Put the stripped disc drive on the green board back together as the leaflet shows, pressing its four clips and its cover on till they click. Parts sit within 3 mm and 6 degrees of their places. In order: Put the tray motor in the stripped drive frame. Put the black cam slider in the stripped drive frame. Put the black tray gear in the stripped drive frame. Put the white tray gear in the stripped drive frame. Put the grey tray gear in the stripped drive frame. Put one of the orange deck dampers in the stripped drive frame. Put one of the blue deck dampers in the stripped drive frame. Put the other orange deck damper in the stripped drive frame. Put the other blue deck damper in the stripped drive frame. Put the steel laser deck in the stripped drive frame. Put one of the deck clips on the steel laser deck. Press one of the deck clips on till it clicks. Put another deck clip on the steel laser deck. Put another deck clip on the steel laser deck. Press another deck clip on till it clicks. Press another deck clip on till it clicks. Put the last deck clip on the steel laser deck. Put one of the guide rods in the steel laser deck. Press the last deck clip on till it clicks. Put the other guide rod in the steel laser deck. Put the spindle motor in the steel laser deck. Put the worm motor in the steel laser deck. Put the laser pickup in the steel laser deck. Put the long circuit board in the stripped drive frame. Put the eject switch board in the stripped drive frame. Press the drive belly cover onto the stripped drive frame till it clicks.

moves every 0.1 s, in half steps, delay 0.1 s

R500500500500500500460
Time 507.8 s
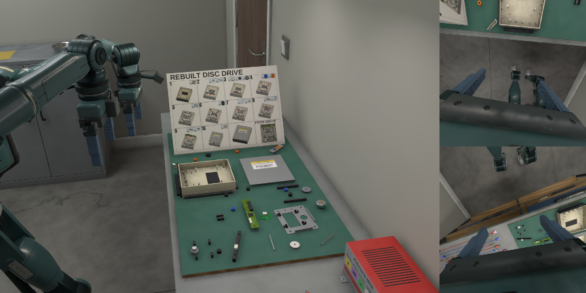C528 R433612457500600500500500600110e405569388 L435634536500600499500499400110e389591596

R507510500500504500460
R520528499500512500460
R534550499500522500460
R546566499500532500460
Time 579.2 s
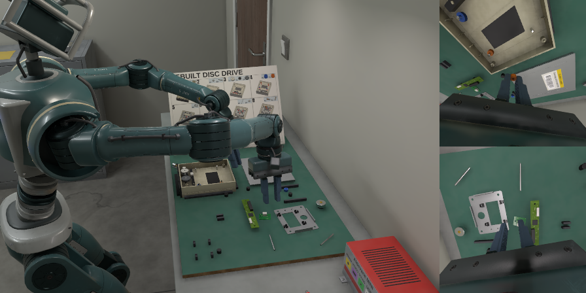C528 R533674491505599484404500471023e494597438 L511673539526595483555500584012e433610587

hold
B499499504
B497497516
B495493534
B494489550
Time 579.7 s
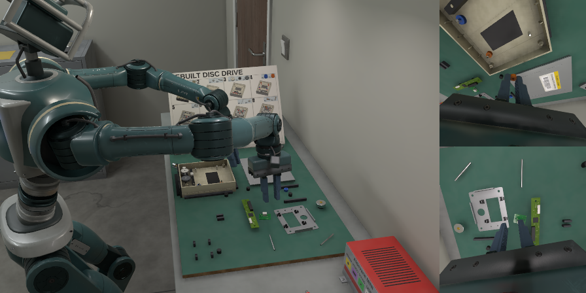C528 R533674494505599484405500468023e495597440 L510673542527595484552500585012e431610587

B493487561
B492486567
B492486567
B492487562
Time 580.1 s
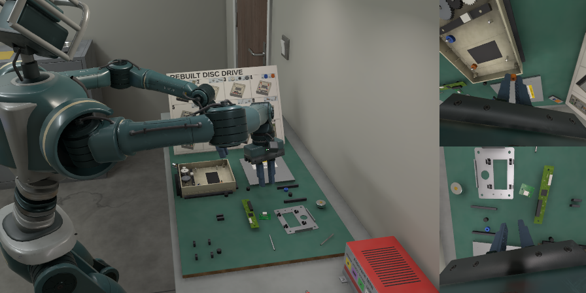C528 R531674516508599485412500452023e503597454 L500673558529595488536500593012e416610589

B494489550
B496493535
B498497517
hold
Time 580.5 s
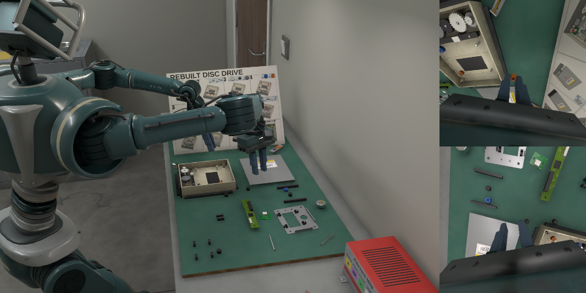C528 R528674531510598486420500441023e508597468 L491673569531595492524500597012e402610588

hold
hold
hold
hold
R512502496500508500500 L503498488500506500500
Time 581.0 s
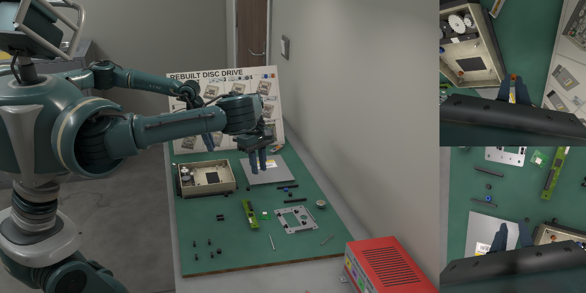C528 R528674531510599486420500441023e508597468 L491673569530595492524500597012e401610588

R525506490500516500500 L509498472500514500500
R539512485500524500500 L515498455500522500500
R550514482500530500500 L517502444500526500500
R555514481500534500500 L517508442500528500500
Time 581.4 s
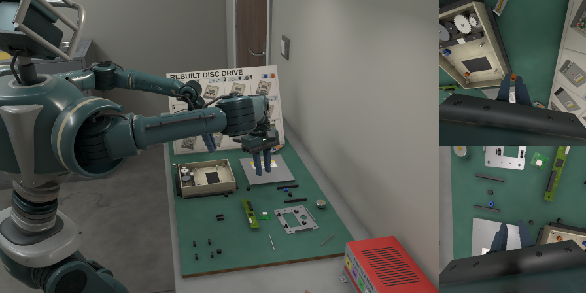C528 R532675529509599485414500449023e508598468 L493672564530595490532500595012e403611586

R554516483502534501500 L515514448500526500500
R551518483502534501500 L512516463500522500500
R546522485500532500500 L507516478500516500500
R534520489500524500500 L502512489
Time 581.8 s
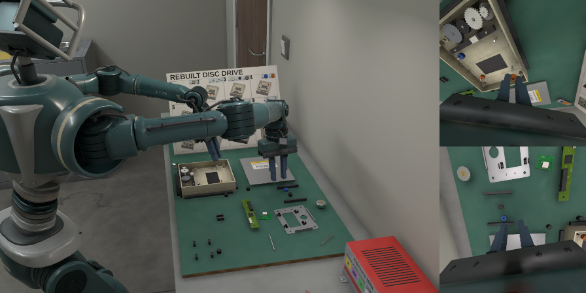C528 R542678526504599484405499469023e508602471 L496674554527595485548500588012e408613579

R522518493500516500500
R509510497501508498500
R503504499
hold
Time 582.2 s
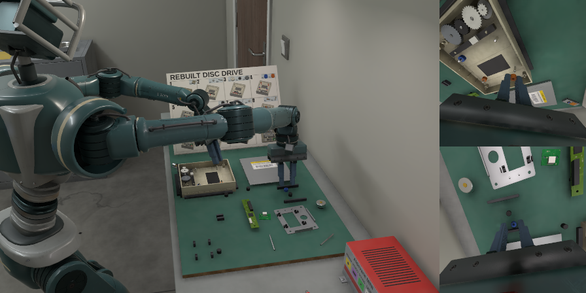C528 R549682524501599484401499485023e508606473 L496676552527595484552500585012e409614578

hold
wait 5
R502500501
hold
hold
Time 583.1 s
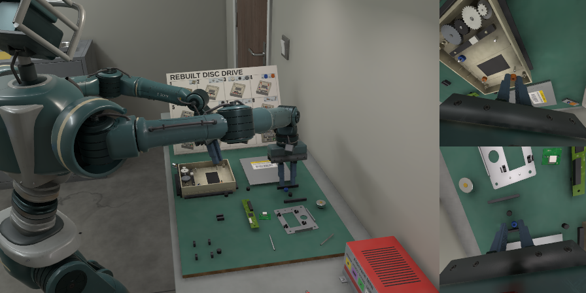C528 R549682524502599484401500485023e508605473 L496676552527595484552500585012e409614578

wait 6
R497512501499502502500 L501504503
R497524501 L501510503
R497530501 L501516503
R500526500 L500516500498500499500
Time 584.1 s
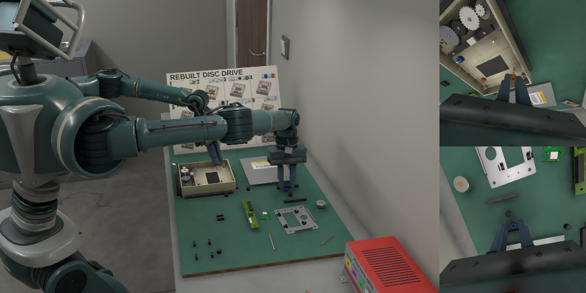C528 R549685524501599483401499486023e508607474 L496678552527595484552500585012e409615578

R500516500 L500512500
L499510502
L499514502
L500522500
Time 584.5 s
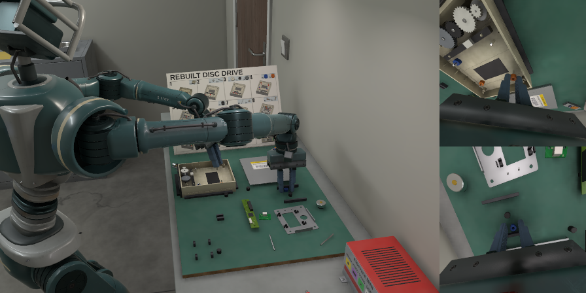C528 R548688524501599484401499486023e508609475 L496680553527595483552500585012e409616578

L501520498
L500512500
L500504500
L500502500
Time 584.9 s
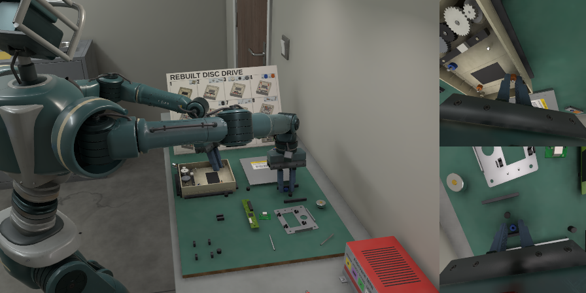C528 R548688524501599484401499486023e508609475 L496684553527595483552500586012e409618577

hold
hold
R500500500498500499484 L500500500500502500510
L500500500500502500504
R500500500500500500500
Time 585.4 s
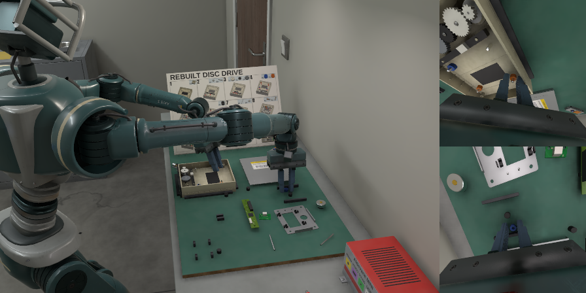C528 R548688524502599483401499486019e508609475 L496684553527595483552500585016e409618577

hold
hold
hold
R500480500 L500482500
R497460501500498500500 L500464500
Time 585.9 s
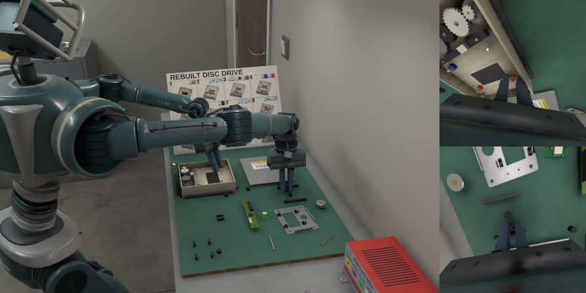C528 R548688524502599483401499486011e508609475 L496684553527595483553500585016e409618577

R487452506500486500500 L500450500
R469460511500474500500 L497446505
R455472518500466500500 L482438524
R445482522500464500500 L467434547499498502503
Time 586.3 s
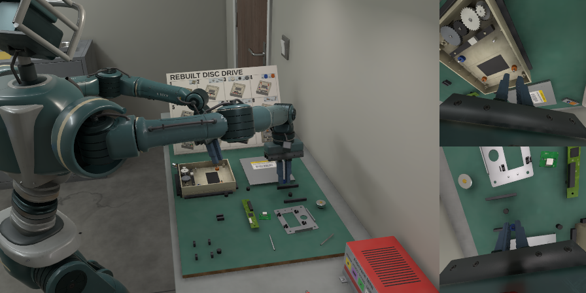C528 R547681525503599483402499479011e508604472 L496676553527595483553500585016e408613579

R439490524499462502500 L452442566
R438494526499462502500e498482499 L444452575502500501500
R438496526500462500500 L439458582
R436496525500462500500 L439458582
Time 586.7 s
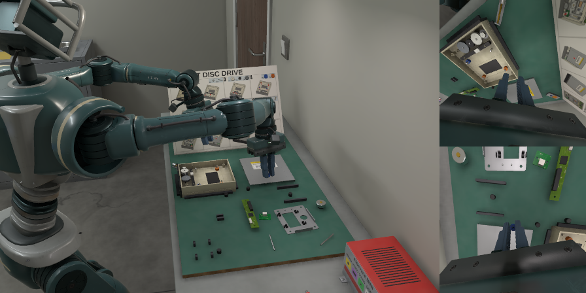C528 R533677530508599485413499451011e508600470 L487662565527595484552500585019e399606591

R436496525500462500500 L440462580499500502500
R438496526500462500500 L444468575
R438496526500462500500 L453486560
R439494524501462503500 L467500543
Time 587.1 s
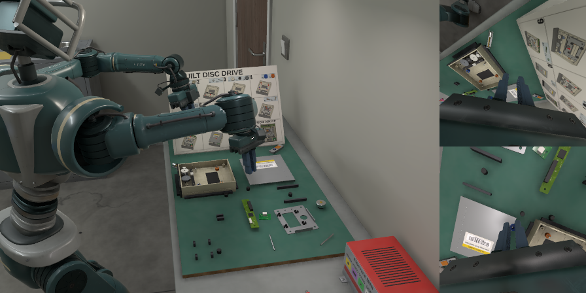C528 R520676535512598487430500429011e508598471 L474654582527595484552500585019e385603601

R439494524501462503500 L483506522
R439496524500462500500
R438496526500462500500
R438496526500462500500e492490526
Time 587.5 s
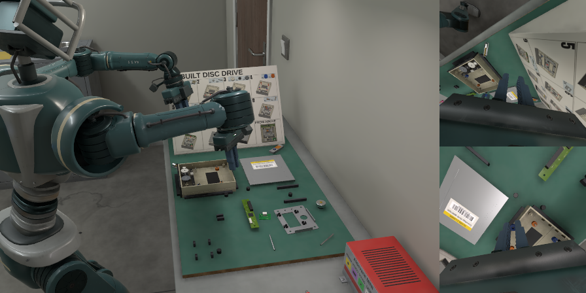C528 R508675539514599491449499414011e507597474 L470654588527595483552500585019e380603603

R436496525500462500500e491488528
R437496523500462500500e490490529
R439496524500462500500
R439498524500462500500
